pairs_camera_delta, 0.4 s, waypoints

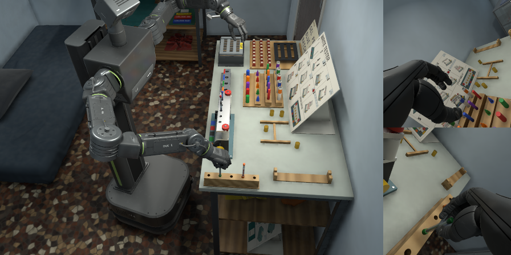R 109 146 1328, 7 69 72, 100 -9 -1, 10, tips 12 28 105, 20 51 106, 5 51 106, -8 34 55, -18 33 50. L 219 -409 1604, 30 82 50, -61 -24 76, 41, tips 12 -13 104, 20 -66 105, 5 -66 105, -8 -34 55, -18 -33 50. Base. Camera 1190, -7 -69 -72

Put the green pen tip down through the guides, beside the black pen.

R: position x=+0 y=+2 z=+3 rotation rx=+0.0 ry=+0.0 rz=-0.1 grip=-10 thumb thumb_x=+0 thumb_y=+4 thumb_z=-1 index index_x=+0 index_y=-8 index_z=+0 middle middle_x=+0 middle_y=-9 middle_z=-1 ring ring_x=+0 ring_y=+0 ring_z=+0 little little_x=+0 little_y=+0 little_z=+0 | L: position x=+0 y=+0 z=+0 thumb thumb_x=+0 thumb_y=+0 thumb_z=+0 index index_x=+1 index_y=+0 index_z=+0 middle middle_x=+0 middle_y=+0 middle_z=+0 ring ring_x=+0 ring_y=+0 ring_z=+0 little little_x=+0 little_y=+0 little_z=+0 | base forward=+0 left=+0 turn_left=+0.0
